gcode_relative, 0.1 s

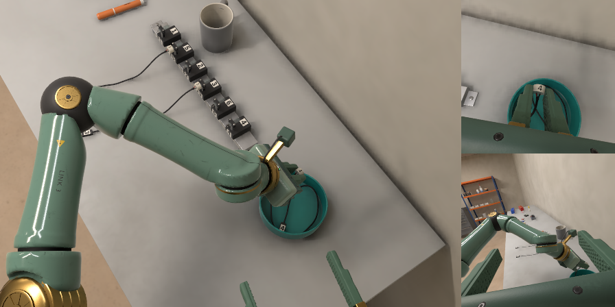R 426 66 386, 23 97 -7, 97 -23 1, 110. L 618 265 109, 67 0 -74, -1 -100 0, 16. Camera 255 -32 1088, 26 37 -89, 84 -54 2

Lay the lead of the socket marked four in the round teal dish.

T1 G91 G1 X0.4 Y-0.1 Z-0.1
T2 G91 G1 X4.9 Y-1.8 Z-12.6 A-0.1 B1.1 C0.0 S9.4
